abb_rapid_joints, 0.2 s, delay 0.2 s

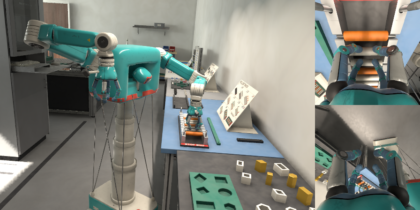R joints 66 117 -60 121 112 -86 -101, 303 -481 303, 1 -1 -100, -57 82 -1, 42, tips 0 -28 123, 28 0 123, 0 27 123, -28 0 123. L joints 65 23 -66 85 -113 90 -34, 448 55 67, 0 0 -100, -26 -97 0, 36, tips 0 25 122, 24 0 121, 0 -25 121, -24 0 122. Torso joints 480. Base. Camera 980 -1177 559, -51 81 -27, 84 55 6
T_ROB_R: MoveAbsJ [66.5,116.6,-59.7,121.5,111.8,-86.1,-101.1], vmax, fine, tool0;
T_ROB_R: g_MoveTo 41.8;
T_ROB_R: Set_thumb [0.0,-27.8,123.0];
T_ROB_R: Set_index [27.6,0.0,123.1];
T_ROB_R: Set_middle [0.0,27.4,123.2];
T_ROB_R: Set_ring [-27.5,0.0,123.1];
T_ROB_L: MoveAbsJ [65.1,22.9,-66.2,85.4,-112.7,90.3,-33.9], vmax, fine, tool0;
T_ROB_L: g_MoveTo 35.9;
T_ROB_L: Set_thumb [0.0,24.7,122.0];
T_ROB_L: Set_index [24.3,0.0,121.2];
T_ROB_L: Set_middle [0.0,-24.6,121.1];
T_ROB_L: Set_ring [-24.2,0.0,121.6];
Set_torso [479.8];
Set_base [0.0,0.0,0.0];

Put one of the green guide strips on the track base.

T_ROB_R: MoveAbsJ [66.3,116.6,-59.8,121.6,111.7,-85.8,-101.0], vmax, fine, tool0;
T_ROB_R: g_MoveTo 42.2;
T_ROB_R: Set_thumb [0.0,-27.4,123.0];
T_ROB_R: Set_index [27.5,0.0,123.0];
T_ROB_R: Set_middle [0.0,27.1,123.3];
T_ROB_R: Set_ring [-27.2,0.0,123.1];
T_ROB_L: MoveAbsJ [64.1,33.0,-59.8,100.6,-108.1,98.0,-23.3], vmax, fine, tool0;
T_ROB_L: g_MoveTo 31.2;
T_ROB_L: Set_thumb [0.0,22.9,122.0];
T_ROB_L: Set_index [22.7,0.0,121.6];
T_ROB_L: Set_middle [0.0,-23.1,121.5];
T_ROB_L: Set_ring [-22.0,0.0,121.5];
Set_torso [481.2];
